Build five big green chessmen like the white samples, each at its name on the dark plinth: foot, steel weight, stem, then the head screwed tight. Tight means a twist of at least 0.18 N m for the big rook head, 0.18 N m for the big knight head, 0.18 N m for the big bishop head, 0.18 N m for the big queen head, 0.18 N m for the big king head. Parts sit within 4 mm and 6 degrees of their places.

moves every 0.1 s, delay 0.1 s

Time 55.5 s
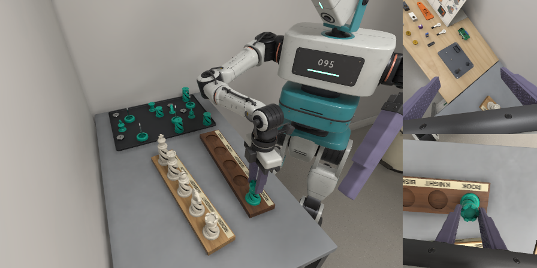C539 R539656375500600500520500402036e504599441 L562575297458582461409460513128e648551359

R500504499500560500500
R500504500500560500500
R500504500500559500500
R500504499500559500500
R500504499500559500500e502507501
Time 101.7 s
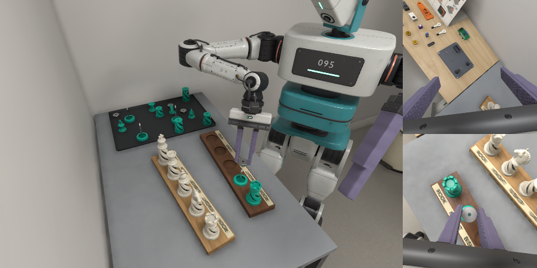C539 R531649394489593465404500529031e486583472 L562575297458582461409460513128e648552359

R500502501
hold
hold
R500504500
R499508500
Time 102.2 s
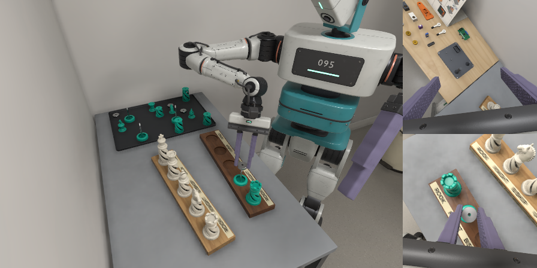C539 R531652394489593464404500529031e486584472 L562575297458582461409460513128e648552359

R499510500
R500511500
R500521501
R500530500
R500529500
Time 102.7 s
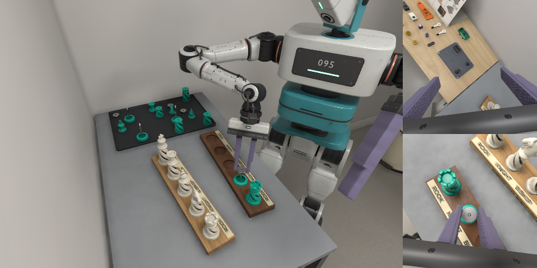C539 R531659394489593465404500529031e486588472 L562575297458582461409460513128e648552359

R500522500e501508499
R500511500
R500503500
hold
hold
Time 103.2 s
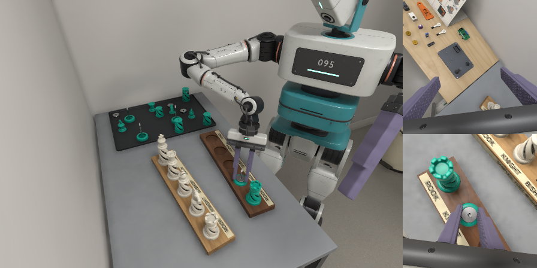C539 R531669394489593464404500529031e486592471 L562575297458582461409460513128e648552359

R500499500500500500515
R500499500500500500514
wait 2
R500500500
hold
R500497500
R500481500
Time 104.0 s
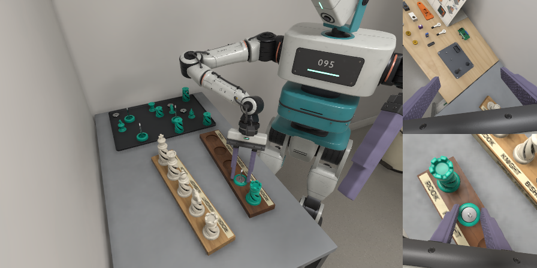C539 R530669394489593464404500529045e486592471 L562575297458582461409460513128e648552359

R498465502
R492462512
R483469523501501500500
R474483534503502499500
R469495541505502498500e495492552
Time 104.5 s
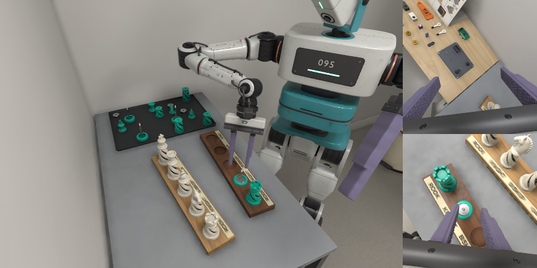C539 R527653399489593465404500530045e484585479 L562575297458582461409460513128e648552359

R467501544505502498500
R467501545504502499500
R467501545504502499500
R467501544505502499500
R466502544505502499500
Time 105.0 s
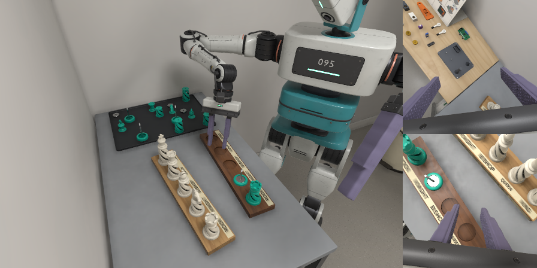C539 R508652423491596472406500533045e485583511 L562575297458582461409460513128e648552358

R466501544505502498500
R467501545505502498500
R467501544504502499500
R467501544504502499500e522503532
R466501544505502499500e520504526
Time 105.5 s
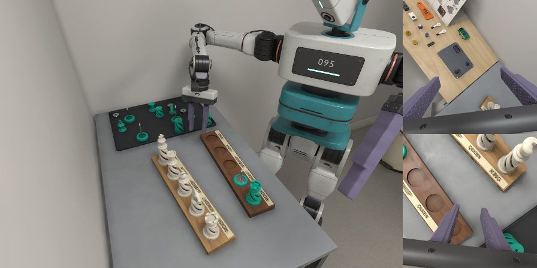C539 R489653447493598480407501536045e496583536 L562575297458582461409460513128e648552358

R466500544505502499500e518502521
R467500544504502499500e517501518
R467501545504502499500e514502514 Le500500499
R467501544505502499500
R467501544505502499500
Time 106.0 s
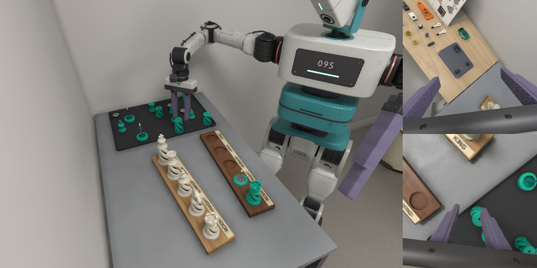C539 R471653472495599487408501540045e506585548 L562575297458582461409460513128e648552359

R467501545504502498500
R466500544504502499500
R466501545505502499500e499502499 Le500500499
R467501544505502499500
R468502542504502499500
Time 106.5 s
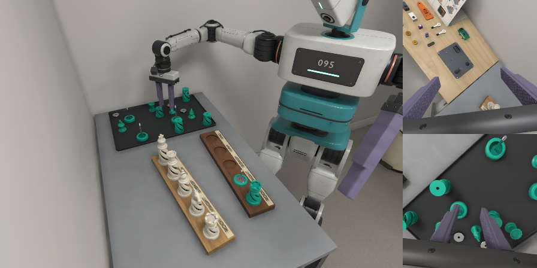C539 R452653496499600495410501543045e508584550 L562575297458582461409460513128e648552359

R475510532503502500500
R484518521503501500500
R492514510
hold
hold
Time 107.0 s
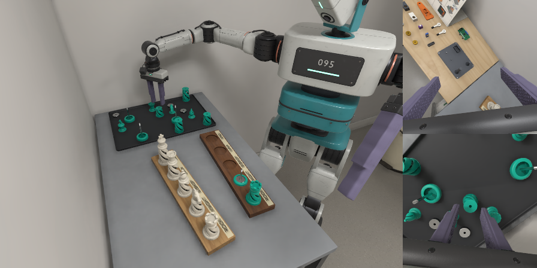C539 R440659511501600500411501545045e505584547 L562575297458582461409460513128e648552358

hold
R499511500
R499522499
R500524499
R500519500
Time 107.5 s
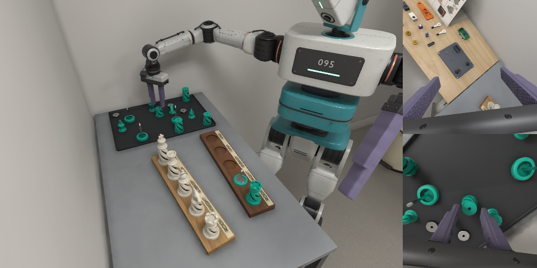C539 R440662511500600500411500545045e504584547 L562575297458582461409460513128e648552358

R500511500
hold
hold
hold
R500499500500500500460
R500500500500500500460
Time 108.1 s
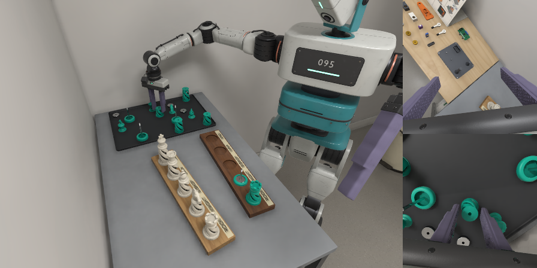C539 R440669511500600500411500545045e504584546 L562575297458582461409460513128e648552358

R500500500500500500460
hold
hold
R500500500500500500467
R500497500
R501482500
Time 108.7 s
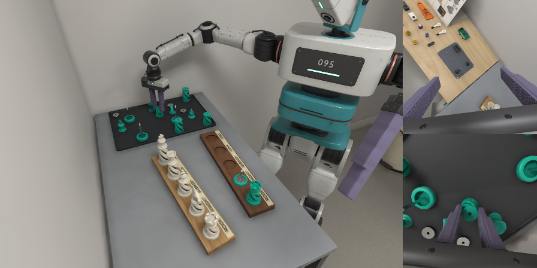C539 R440669511500600500411500545033e504584546 L562575297458582461409460513128e648552358

R503466497e507501506
R510463487e505503505
R518470476 Le502497501
R525481466
R530490461
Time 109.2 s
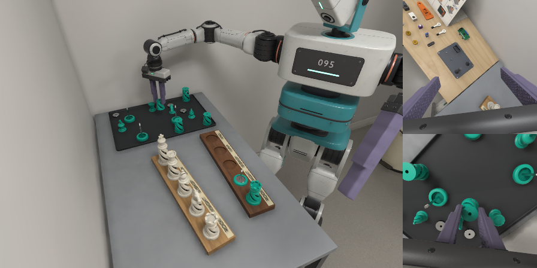C539 R444654505499600500411499545033e506584548 L562575297458582461409460513128e648552359

R532494459
R532494458
R533494458e491502491
R533494458e488502488
R532494458e486500484
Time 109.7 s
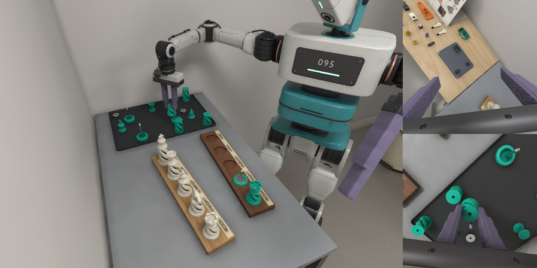C539 R462649483499600501411499545033e503584546 L562575297458582461409460513128e648552359

R531494458e484499481
R532494458
R532494458
R532494459
R532494459
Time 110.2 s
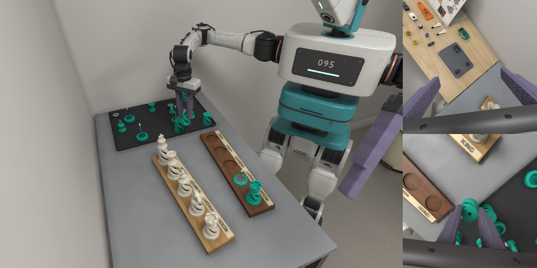C539 R480646460500600501411499545033e494583533 L562575297458582461409460513128e648552359

R532494459
R531494458e484495459
R531494458e486493456
R532493459e489494453
R532494459e492495451
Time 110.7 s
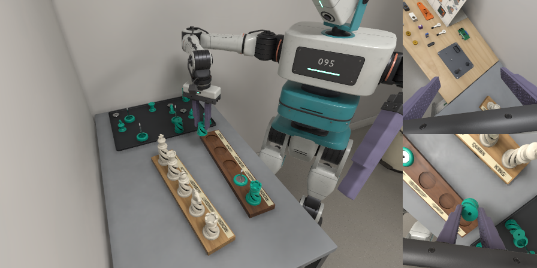C539 R498643437500600501411500545033e485581511 L562575297458582461409460513128e648551359

R531493458
R532493458
R532494459
R532494459
R531495459
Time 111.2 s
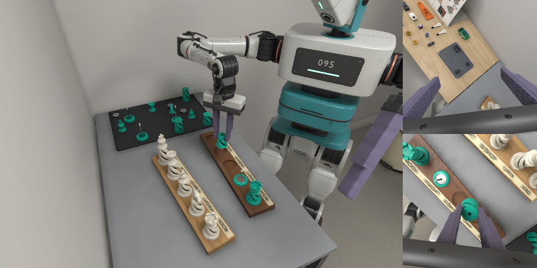C539 R516639415500600501411499545033e484579481 L562575297458582461409460513128e648552359

R529501462e513496456
R525508467e513498464
R515518479
R507524491
R502517497
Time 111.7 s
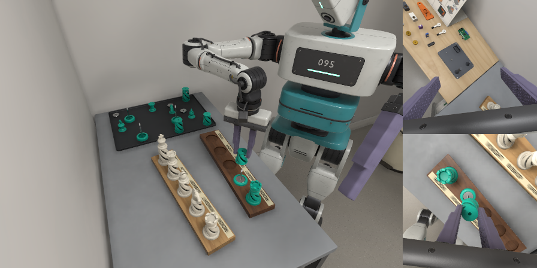C539 R531642396500600501411499545033e490578459 L562575297458582461409460513128e648551359

hold
hold
hold
R499504501
R499508501
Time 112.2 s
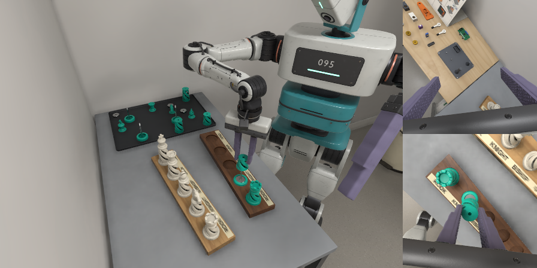C539 R531646396500600500411500545033e491580459 L562575297458582461409460513128e648551359

R500510500
R500512500
R500520500
R500528500
R500528500
